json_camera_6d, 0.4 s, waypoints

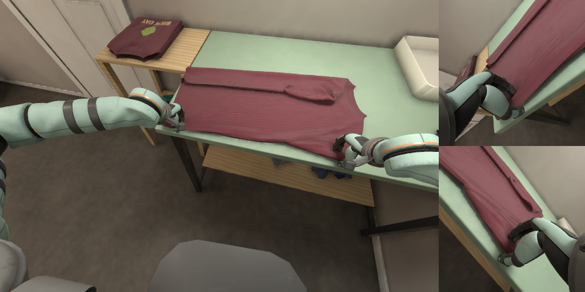R 348 29 511, 4 53 85, 15 -84 52, 36, tips 13 15 105, 18 64 105, 4 64 105. L -135 -70 590, 3 53 85, -15 84 -52, 28, tips 12 -19 104, 18 -60 105, 3 -60 105. Base. Camera 478, -3 -53 -85
{"right": {"position": [0.348, 0.029, 0.511], "rotation": [-0.988, -0.107, 0.110, 0.149, -0.844, 0.515], "gripper": 0.036, "thumb": [0.013, 0.015, 0.105], "index": [0.018, 0.064, 0.105], "middle": [0.004, 0.064, 0.105]}, "left": {"position": [-0.135, -0.070, 0.590], "rotation": [0.988, 0.112, -0.110, -0.154, 0.841, -0.519], "gripper": 0.028, "thumb": [0.012, -0.019, 0.104], "index": [0.018, -0.060, 0.105], "middle": [0.003, -0.060, 0.105]}, "base": [0.000, 0.000, 0.000]}

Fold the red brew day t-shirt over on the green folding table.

{"right": {"position": [0.348, 0.029, 0.511], "rotation": [-0.988, -0.107, 0.110, 0.149, -0.844, 0.515], "gripper": 0.022, "thumb": [0.013, 0.023, 0.105], "index": [0.018, 0.056, 0.105], "middle": [0.004, 0.057, 0.105]}, "left": {"position": [-0.135, -0.070, 0.590], "rotation": [0.988, 0.112, -0.110, -0.154, 0.840, -0.520], "gripper": 0.016, "thumb": [0.013, -0.025, 0.104], "index": [0.018, -0.054, 0.105], "middle": [0.003, -0.053, 0.105]}, "base": [0.000, 0.000, 0.000]}
